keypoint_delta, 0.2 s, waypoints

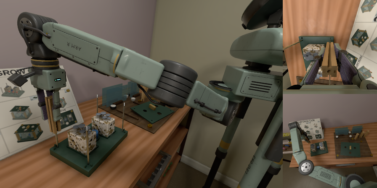R -259 233 375, 1 100 -1, -91 1 41, 22. Base. Camera 395, 4 34 94, 99 -11 0

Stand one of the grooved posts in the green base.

R500529500490500504510500496 B500500500
